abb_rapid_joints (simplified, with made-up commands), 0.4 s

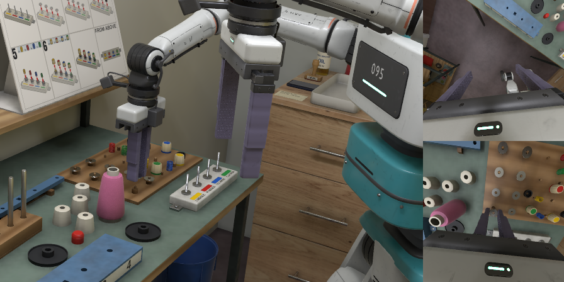R joints 100 38 -116 80 -78 72 -103, 542 -258 57, 0 0 -100, -63 -78 0, 24. L joints 135 39 -120 76 -58 100 -150, 496 290 342, 0 0 -100, 0 -100 0, 128. Torso joints 342. Camera 775 1157 696, -25 -90 -36, -97 23 11
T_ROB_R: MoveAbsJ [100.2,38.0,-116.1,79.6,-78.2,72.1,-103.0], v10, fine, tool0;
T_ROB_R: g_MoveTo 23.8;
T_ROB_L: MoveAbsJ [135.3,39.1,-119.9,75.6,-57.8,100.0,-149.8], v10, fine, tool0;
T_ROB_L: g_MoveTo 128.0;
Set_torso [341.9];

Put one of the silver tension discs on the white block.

T_ROB_R: MoveAbsJ [108.2,44.2,-117.3,97.7,-78.7,74.4,-92.1], v200, fine, tool0;
T_ROB_R: g_MoveTo 0.0;
